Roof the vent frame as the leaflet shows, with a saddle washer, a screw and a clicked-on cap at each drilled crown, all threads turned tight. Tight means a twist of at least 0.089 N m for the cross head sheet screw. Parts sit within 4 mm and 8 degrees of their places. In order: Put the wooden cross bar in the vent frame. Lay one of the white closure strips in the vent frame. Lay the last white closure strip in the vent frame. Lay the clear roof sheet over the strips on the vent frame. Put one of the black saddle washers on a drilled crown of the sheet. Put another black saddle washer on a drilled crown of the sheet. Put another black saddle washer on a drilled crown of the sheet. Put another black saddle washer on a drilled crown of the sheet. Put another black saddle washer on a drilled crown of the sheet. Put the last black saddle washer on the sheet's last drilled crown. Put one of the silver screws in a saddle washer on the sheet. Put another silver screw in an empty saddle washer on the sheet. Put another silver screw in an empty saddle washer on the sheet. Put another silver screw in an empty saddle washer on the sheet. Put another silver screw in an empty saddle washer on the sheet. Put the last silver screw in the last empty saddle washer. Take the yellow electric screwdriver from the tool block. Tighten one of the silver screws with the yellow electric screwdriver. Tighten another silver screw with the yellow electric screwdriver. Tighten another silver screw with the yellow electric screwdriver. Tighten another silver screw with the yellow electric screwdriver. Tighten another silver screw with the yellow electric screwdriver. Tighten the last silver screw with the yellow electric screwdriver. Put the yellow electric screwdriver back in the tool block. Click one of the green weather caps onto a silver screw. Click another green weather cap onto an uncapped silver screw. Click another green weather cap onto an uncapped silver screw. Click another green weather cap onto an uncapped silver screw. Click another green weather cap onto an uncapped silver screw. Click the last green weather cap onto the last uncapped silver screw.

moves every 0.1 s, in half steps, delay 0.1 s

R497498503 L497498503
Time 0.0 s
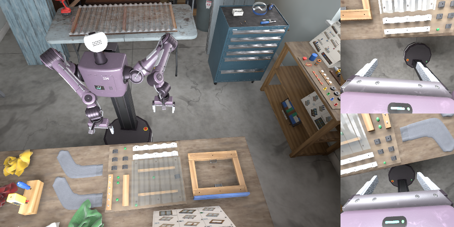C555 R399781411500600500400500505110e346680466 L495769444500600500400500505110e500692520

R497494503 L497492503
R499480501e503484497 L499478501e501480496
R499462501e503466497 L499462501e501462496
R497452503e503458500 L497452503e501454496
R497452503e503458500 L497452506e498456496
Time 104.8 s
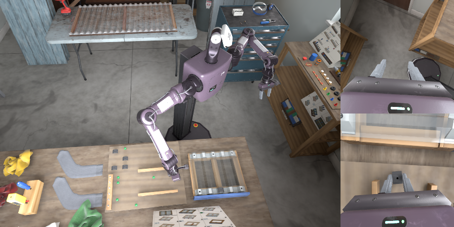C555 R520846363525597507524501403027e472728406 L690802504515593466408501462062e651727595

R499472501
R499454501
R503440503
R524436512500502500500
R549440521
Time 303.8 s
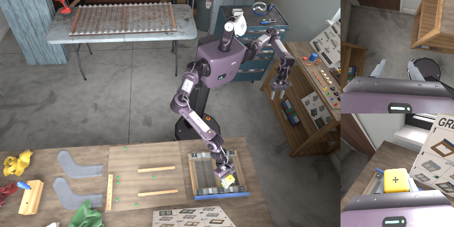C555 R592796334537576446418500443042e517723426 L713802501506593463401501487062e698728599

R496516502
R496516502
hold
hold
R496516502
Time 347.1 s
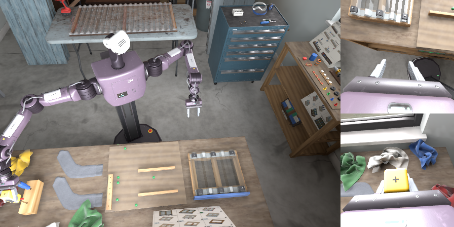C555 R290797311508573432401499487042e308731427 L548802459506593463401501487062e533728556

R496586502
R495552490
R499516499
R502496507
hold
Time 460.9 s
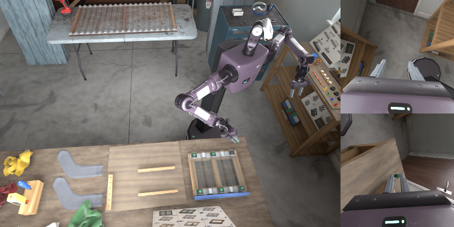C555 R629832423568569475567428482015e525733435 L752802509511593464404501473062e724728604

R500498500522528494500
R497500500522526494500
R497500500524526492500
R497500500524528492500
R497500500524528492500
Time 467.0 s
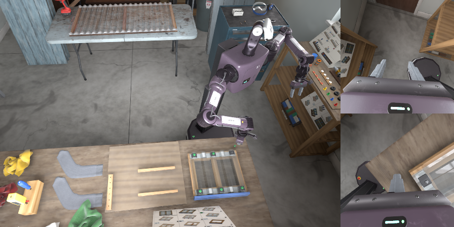C555 R633835420507600497458500409000e560740411 L752802509511593464404501473062e724728604

R503518500508500515500
R503524500
R500516500
hold
R499500501
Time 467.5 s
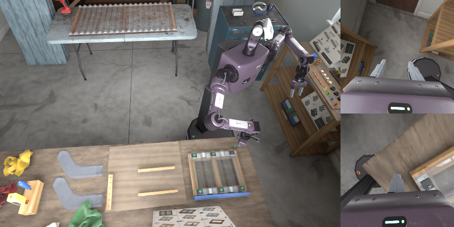C555 R634839419500600501457500409000e567742409 L752802509511593464404501473062e724728604

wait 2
R497500500
hold
R496500499
R497500500
hold
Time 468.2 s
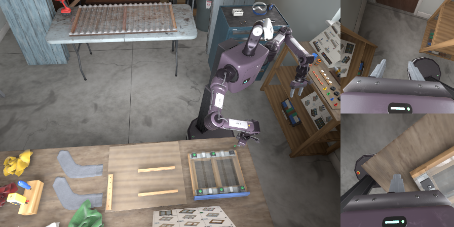C555 R634839419500600501457500409000e567742409 L752802509511593464404501473062e724728604

hold
hold
R497508500
R497518500
R497524500
R497526500
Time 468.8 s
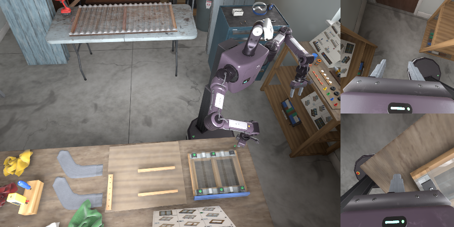C555 R634842419500600501458501409000e567743409 L752802509511593464404501473062e724728604

R496524502
R494518503
R493508505
R490502505
R489500506
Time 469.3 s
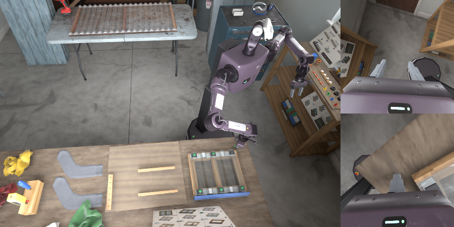C555 R633847420500600501458501409000e568745410 L752802509511593464404501473062e724728604

R489498506
R487498505
R487500505
R489500506
R490498505
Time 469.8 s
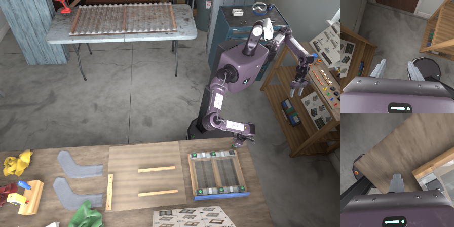C555 R630847421500600501457500409000e565745410 L752802509511593464404501473062e724728604

hold
hold
hold
R497492500
R496486502500500500530
R490482505
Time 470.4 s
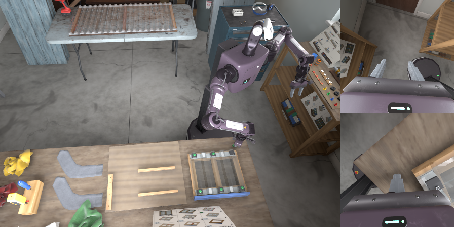C555 R629845421500600501458500409000e564744411 L752802509511593464404501473062e724728604

R485484508
R482490508
R482494508e490490502
hold
R496498502
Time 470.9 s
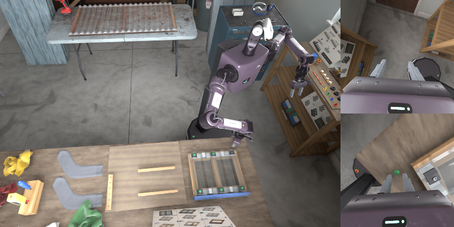C555 R626843423500600501457500409030e560742411 L752802509511593464404501473062e724728604

hold
hold
R500506500
R503514500
R503520500
R500520500
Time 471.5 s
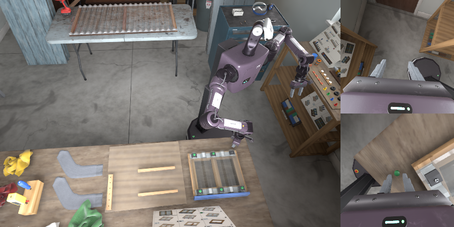C555 R627845423500600501457500409030e561743411 L752802509511593464404501473062e724728604

R499520501
R499516499
R497508500
hold
R499500501
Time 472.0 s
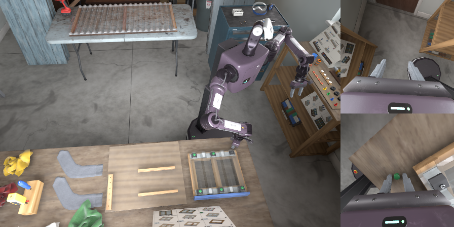C555 R627849423500600501458500409030e562745411 L752802509511593464404501473062e724728604

R499500501499500499470
hold
hold
hold
hold
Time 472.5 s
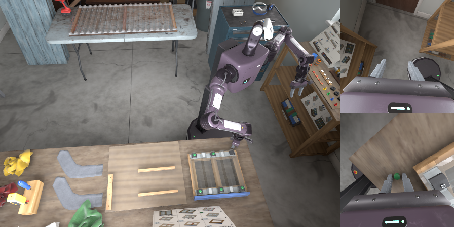C555 R627849423500600500458500409020e562745411 L752802509511593464404501473062e724728604

hold
hold
hold
R497488500
R497476500
R499462501
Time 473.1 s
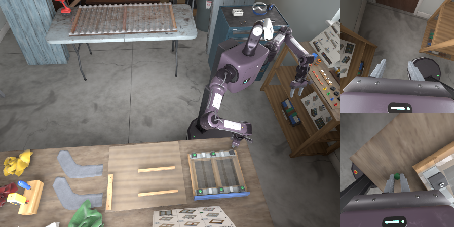C555 R627847423500600500457500409015e561744411 L752802509511593464404501473062e724728604

R499448499
R497432494
R492424485
R481442458
R473468432e476476508
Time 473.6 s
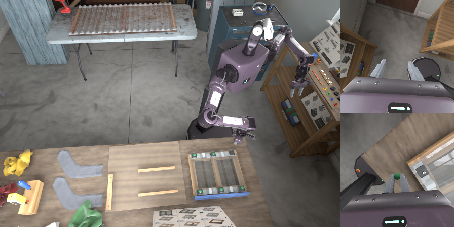C555 R626831420501600500458500409015e557739412 L752802509511593464404501473062e724728604

R472488425e483480506
R475496430
R483500451
R488500472
R494500489499502501500
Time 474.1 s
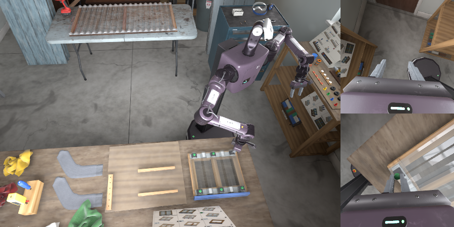C555 R620829403500600500458500409015e552734414 L752802509511593464404501473062e724728604

R497498497
hold
hold
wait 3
R500500503
hold
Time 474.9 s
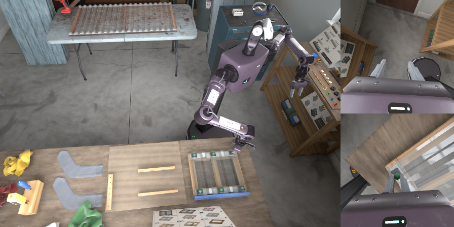C555 R620829402500600500457500410015e552734414 L752802509511593464404501473062e724728604

hold
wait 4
R492506503
R486512506
R486514506
R490516505
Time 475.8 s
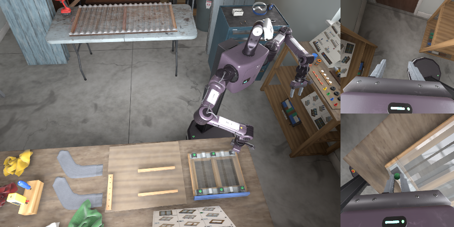C555 R618831403499600500457500410015e551735414 L752802509511593464404501473062e724728604

R494514503
R497512503
R499512501
R499514501
R497512500
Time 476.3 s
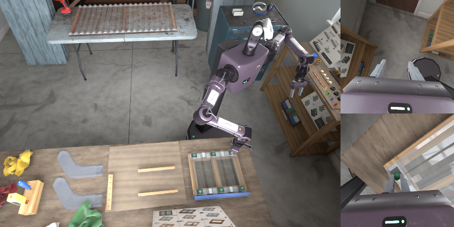C555 R617835403500600500457500410015e551736414 L752802509511593464404501473062e724728604

R497512500
hold
hold
hold
R497508503
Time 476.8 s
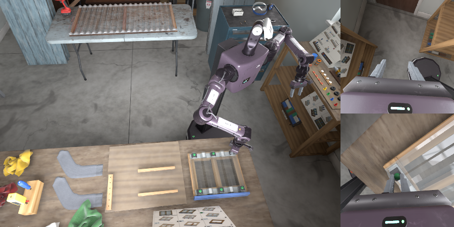C555 R617835403500600500457500410015e551736414 L752802509511593464404501473062e724728604

R497504503
R497500503
R497496503
hold
hold
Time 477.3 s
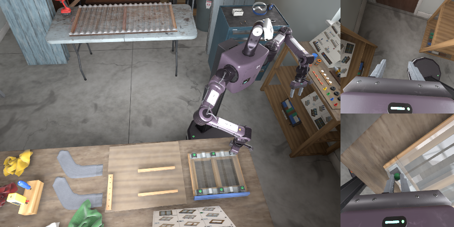C555 R617835403500600500457500410015e551736414 L752802508511593464404501473062e724728604

hold
R499496501500500500510
R499496501500500500507
hold
hold
hold
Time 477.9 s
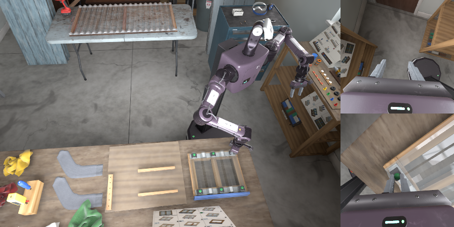C555 R617835403499600500457500410022e551736414 L752802509511593464404501473062e724728604

hold
hold
hold
R499486499
R500470500500500500540
R504458501497500497540
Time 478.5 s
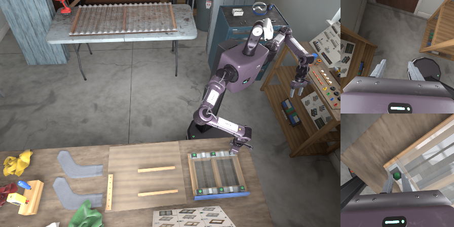C555 R617834403499600500457500410022e551736414 L752802509511593464404501473062e724728604

R510452504493500496540
R526452502483500492540
R541456497473500488540
R549458497466500487540
R551458498464500486535
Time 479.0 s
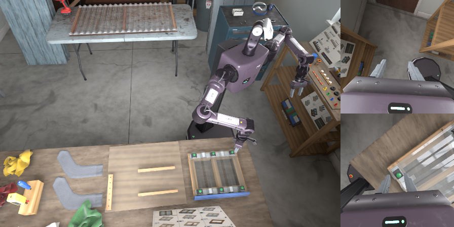C555 R624820403507598484457488411052e550733415 L752802509511593464404501473062e724728604

R551458498465500484500e524492489
R548458498467500486500
R541464500473500488500
R528476499481498491500
R514488499490500496500
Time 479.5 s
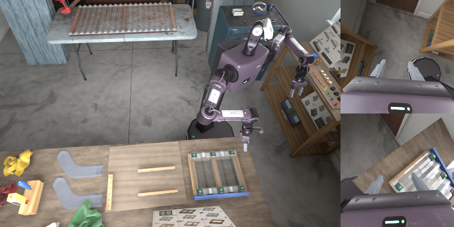C555 R637811402518589458454470417080e555732412 L752802509511593464404501473062e724728604

R501496501
hold
hold
hold
hold
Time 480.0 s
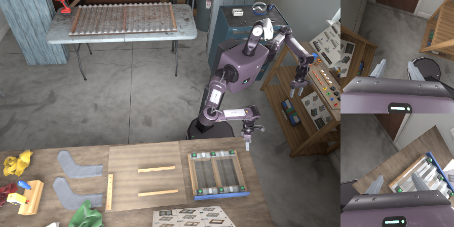C555 R639809402519587454453467418080e557732411 L752802509511593464404501473062e724728604

hold
hold
hold
hold
hold
